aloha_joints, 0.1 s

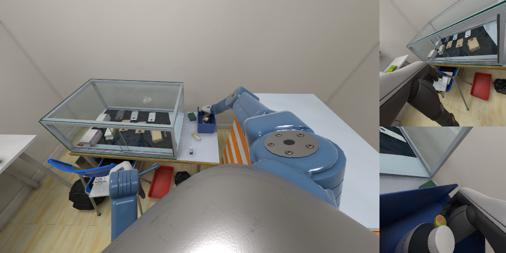R joints 62 53 -130 34 41 8 85, 727 -856 28, 7 -11 -99, 95 -29 10, 24, tips 26 36 176, 21 99 179, 10 64 89, -15 61 80, -31 59 72. L joints 2 -4 -42 126 -26 -99 30, 507 -56 257, 0 0 -100, -100 0 0, 136, tips 21 15 175, 30 -148 177, 6 -149 178, -18 -150 173, -40 -147 146. Torso joints 360. Camera 114 -61 936, 51 -48 -71, -69 -72 0
[0.031, -0.068, -0.729, 2.200, -0.447, -1.731, 0.529, 1.00, 0.021, 0.015, 0.175, 0.030, -0.148, 0.177, 0.006, -0.149, 0.178, -0.018, -0.150, 0.173, -0.040, -0.147, 0.146, 1.084, 0.919, -2.269, 0.599, 0.709, 0.138, 1.484, 0.18, 0.026, 0.036, 0.176, 0.021, 0.099, 0.179, 0.010, 0.064, 0.089, -0.015, 0.061, 0.080, -0.031, 0.059, 0.072, 0.360]

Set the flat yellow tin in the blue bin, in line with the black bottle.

[0.030, -0.067, -0.729, 2.201, -0.447, -1.731, 0.529, 1.00, 0.021, 0.015, 0.175, 0.030, -0.148, 0.177, 0.006, -0.149, 0.178, -0.018, -0.150, 0.173, -0.040, -0.147, 0.146, 1.099, 0.942, -2.242, 0.642, 0.702, 0.098, 1.454, 0.22, 0.025, 0.030, 0.177, 0.021, 0.103, 0.179, 0.010, 0.064, 0.089, -0.014, 0.061, 0.079, -0.030, 0.059, 0.072, 0.360]
